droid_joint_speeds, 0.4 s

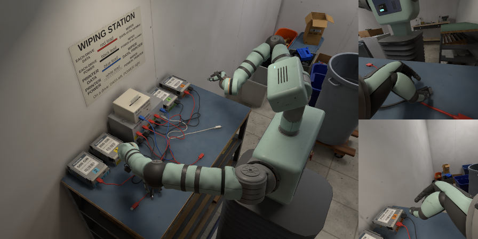R joints 98 76 -99 137 87 -136 -114, 481 -309 232, 86 -3 -51, -4 -100 0, 7, tips 13 25 104, 13 54 105, 5 36 62. L joints 83 43 -105 60 -98 131 29, 420 281 31, -37 48 -80, 79 61 0, 20, tips 13 -16 104, 13 -62 105, 6 -36 62. Torso joints 287. Base. Camera -26 766 1132, 38 -59 -71, -84 -54 0

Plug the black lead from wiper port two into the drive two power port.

[0.00, 0.00, 0.00, 0.00, 0.00, 0.00, 0.00, 0.91, 0.000, 0.000, 0.000, 0.000, 0.000, 0.000, 0.000, 0.000, 0.000, -0.06, 0.01, 0.06, 0.08, 0.01, -0.09, 0.13, 0.75, 0.000, 0.000, 0.000, 0.000, 0.000, 0.000, 0.000, 0.000, 0.000, 0.000, 0.000, 0.000, 0.000]
